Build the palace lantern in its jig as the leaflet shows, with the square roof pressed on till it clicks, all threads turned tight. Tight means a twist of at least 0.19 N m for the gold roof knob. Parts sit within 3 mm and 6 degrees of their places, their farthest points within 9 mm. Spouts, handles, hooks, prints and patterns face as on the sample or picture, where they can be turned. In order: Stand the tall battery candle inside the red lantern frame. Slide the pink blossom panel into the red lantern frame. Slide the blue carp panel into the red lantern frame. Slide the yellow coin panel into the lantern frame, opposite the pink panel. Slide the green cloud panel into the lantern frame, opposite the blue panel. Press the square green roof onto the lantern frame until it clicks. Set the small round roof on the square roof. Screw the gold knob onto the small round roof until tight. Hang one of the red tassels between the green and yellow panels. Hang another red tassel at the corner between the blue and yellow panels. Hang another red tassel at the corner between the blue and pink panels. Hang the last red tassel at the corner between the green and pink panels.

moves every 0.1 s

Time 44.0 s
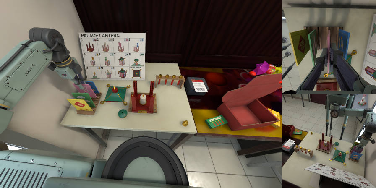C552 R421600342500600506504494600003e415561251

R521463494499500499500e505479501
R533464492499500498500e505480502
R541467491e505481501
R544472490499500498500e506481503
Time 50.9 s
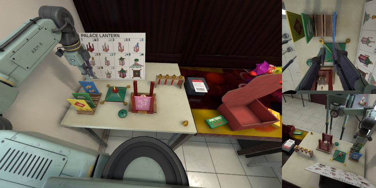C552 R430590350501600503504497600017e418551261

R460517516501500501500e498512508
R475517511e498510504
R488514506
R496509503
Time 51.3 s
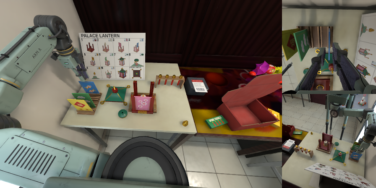C552 R421597354501600503504497600017e417556263

hold
hold
hold
R500506500
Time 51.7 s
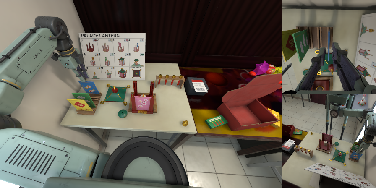C552 R421597354500600504504496600017e417556263

R500513500
R500520501500501500500
R500523501e498509499
R500520501
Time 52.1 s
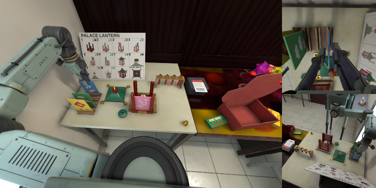C552 R421606354500600503505497600017e416560263

R500513500501500500483
R500507500
R500503500
hold
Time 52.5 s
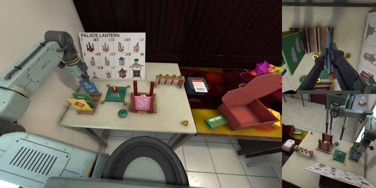C552 R421609354500600504505496600004e416562262

hold
hold
hold
hold
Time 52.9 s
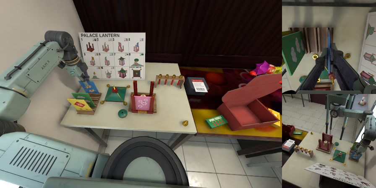C552 R421609354500600504505496600003e416562262

R500492500
R500482499499499500500
R502473499499498500500
R505469498500495500500e504482501
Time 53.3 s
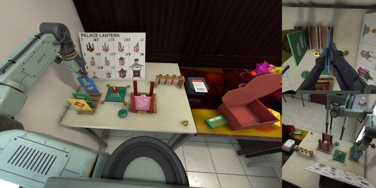C552 R421600354500600504503496600003e416559263

R512468497500490499500e505479500
R520467495500485499500e506479500
R529469494499482499500e507479500
R534472493499482499500e507480500
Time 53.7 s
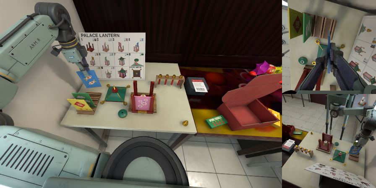C552 R431587352500600504480497598003e419550263

R538476492500482498500e507480499
R539479492500481498500e507481498
R540481492500481498500e507483501
R541482492500481498500e504494506
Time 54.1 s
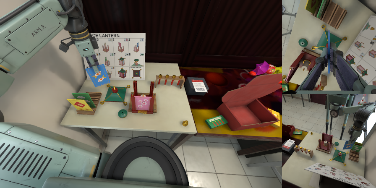C552 R448578349501600504454497589003e422542262

R542484491499481498500e503498509
R542486491499481498500e503501512
R543486491500481499500e504497512
R543487491500481499500e505496513
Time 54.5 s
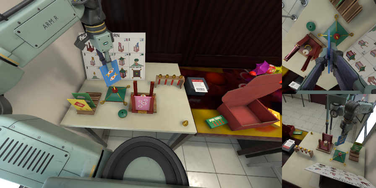C552 R466572345501600505431497573003e424541267

R543488491500481498500e507493513
R543489491500480498500e508495516
R542489491500481499500e509494517
R543490491501481499500e512489515
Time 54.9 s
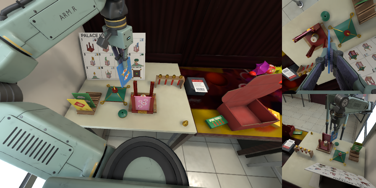C552 R485567341501600506414498550003e427538273

R544491491501481498500e513491519
R544492491501481498500e514489518
R543495491500481498500e516489519
R544498491500481499500e517491522
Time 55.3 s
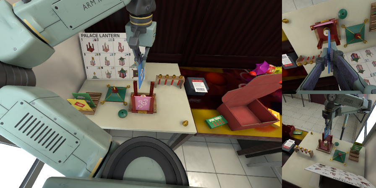C552 R504564337501600507403499524003e433532281

R540504492501483499500e515500526
R535510493501485499500e512508528
R522513495501490499500e506515524
R510513498500495499500e501513513
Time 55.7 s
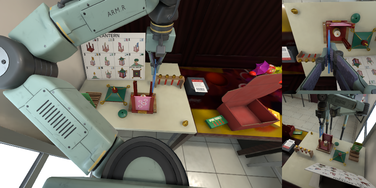C552 R516568335500600509400500506003e438535292

R503509499500498499500e499507505
hold
hold
hold
R500502499
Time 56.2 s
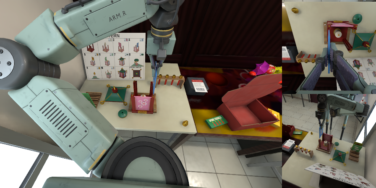C552 R516570335501600509400500505003e438536293

R500505498
R500507498
R500507499
R500505500499500500500
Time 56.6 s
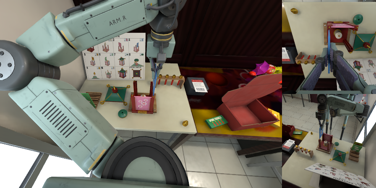C552 R517572334501600509400500505003e437538293

R500503501497500500500
R500506504495500501500
R500512506494500501500
R501522505
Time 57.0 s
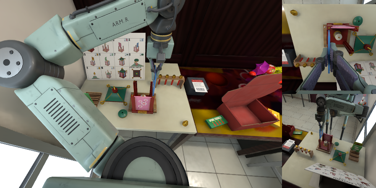C552 R516576335500600502400500505003e439539296

R500530503498501500500
R500539501e494516503
R500543500e494516502
R500541500e494516502
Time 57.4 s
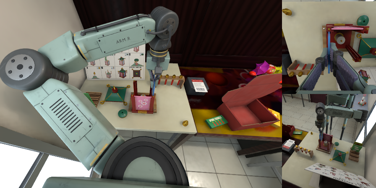C552 R517591336499600500400499506003e437545298

R500535500e495514502
R500525500e496512502
R500517500e497508501
R500511500
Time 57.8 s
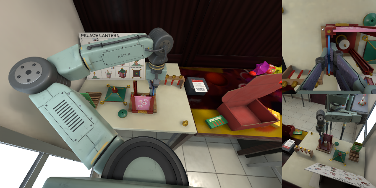C552 R517603336500600500400500506003e435551299

R500506500
hold
R500501500
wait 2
R500501500500500500511
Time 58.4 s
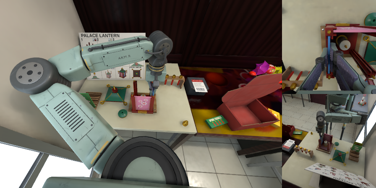C552 R517605336500600500400500506003e435551299

hold
hold
hold
hold
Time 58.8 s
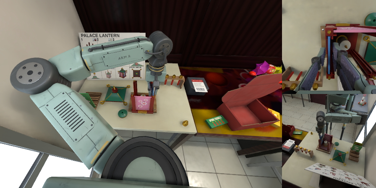C552 R517605336500600500400500506017e435551299

hold
R499495500
R500487499
R500478499
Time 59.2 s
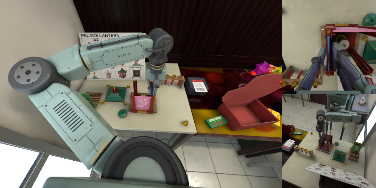C552 R517601336500600500400500506017e435550299

R500470500
R493470499500503500500
R482476498500508501500
R471484496500513501500e485504482
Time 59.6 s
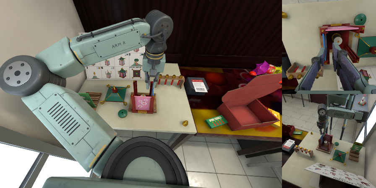C552 R512590335499600501401499514017e434547296

R462489495500517501500e480507474
R458493494500519501500e479502466
R457496494500520502500e480500463
R459497494500519502500e483497462
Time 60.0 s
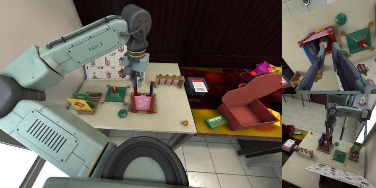C552 R494587333498600501408498540017e426549282

R458498494500519502500e484501463
R457499494501520502500e486500460
R458500494501520501500e488502461
R458501494501519501500e491500461
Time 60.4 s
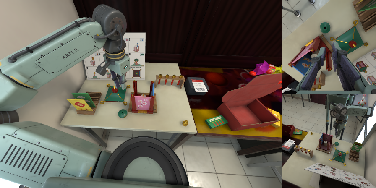C552 R476587330498600503424496565017e420550266

R457501494501519502500e494496459
R457501494501520502500e495499462
R458501494501520501500e495508469
R457503494501520501500e497506468
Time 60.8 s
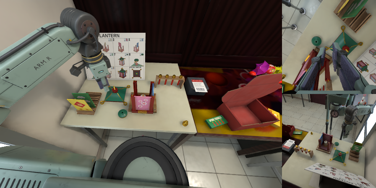C552 R458587327497600506446494584017e417551250

R458504494501519502500e499503470
R459503494501519502500e501499471
R457504494501520501500e500505474
R458505494501520501500e500508477
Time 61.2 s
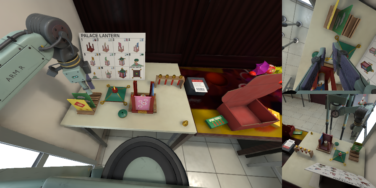C552 R439589324498600508471492595017e417552237

R459507494501519501500e501506478
R460509494501519501500e500509482
R462512495502518500500e498516486
R470515496501515500500
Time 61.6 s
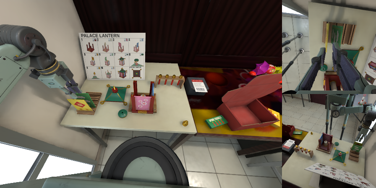C552 R423593322501599510498490599017e417558229

R481515497501509501500
R491511499500505501500
R497505500
hold
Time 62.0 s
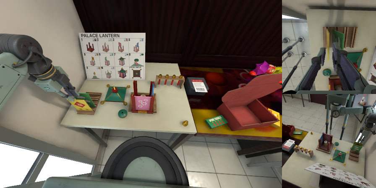C552 R419597321501599510505490599017e416562228

R501500500
hold
R500503501498500500500
R499508501495499501500
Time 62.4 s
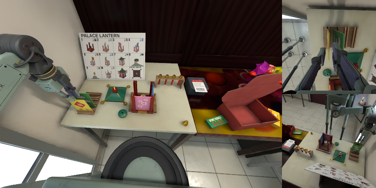C552 R419598321501600508504492600017e416562229

R499515502494499501500
R500522501e498506505
R500523501e499507500
R500517500
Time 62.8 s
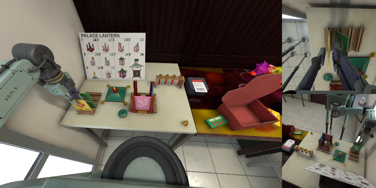C552 R419607322500600504504496600017e415563231

R500510500500500500483
R500505500
hold
R500501500
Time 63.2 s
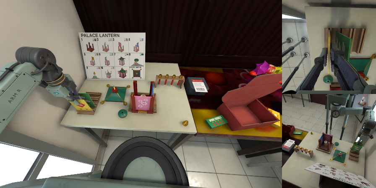C552 R419609322500600504504496600004e415565231

hold
hold
hold
hold
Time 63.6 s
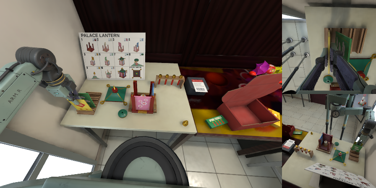C552 R419609322500600504504496600003e415565231

R500492500
R500482500
R501469500e505473501
R504457501e509460501
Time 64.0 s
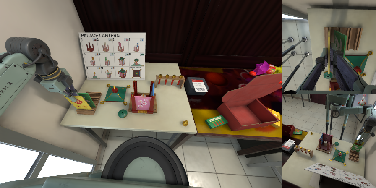C552 R419599322500600504504496600003e416560231

R510452502500500499500e509463506
R518453505499500498500e507472512
R527458509e506476517
R535463512499501499500e507477520
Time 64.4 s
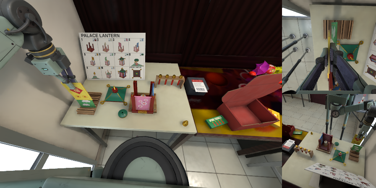C552 R428580325502600503504497600003e419546236

R541471513e504485524
R545477515499500498500e502491528
R546483515e501497531
R548486516500500498500e501501534
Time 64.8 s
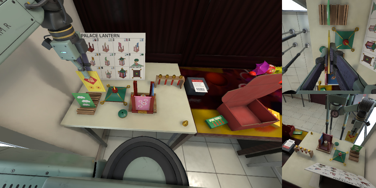C552 R448570331503600502504498600003e421541247

R550486516500500498500e504499537
R550487516499500498500e506497539
R549488516e509495539
R548489516500501498500e512495538
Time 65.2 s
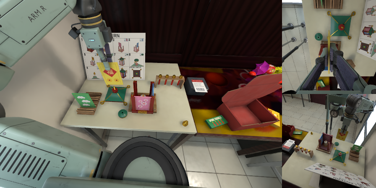C552 R469565338505600501504499600003e423540264

R549490516500501498500e516491536
R550492516e519487534
R551496516500500498500e521486532
R548501516e521489530
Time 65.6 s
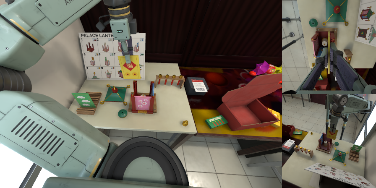C552 R490562345507600500505499600003e431534279

R543508515500500498500e517498530
R534515511e510513531
R520517506500500499500e503517522
R508515503500500499500e499511509
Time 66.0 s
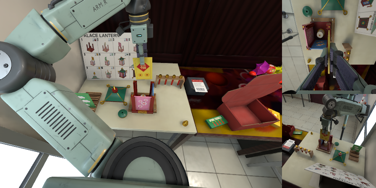C552 R502568350508600500505500600003e436537291

R502509501
hold
hold
hold
R498502500
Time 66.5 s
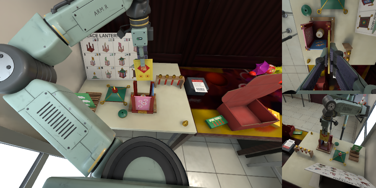C552 R503570350509600500505500600003e435539291

R498505500499500500500
R499507500
R500507500
R500505500500500501500
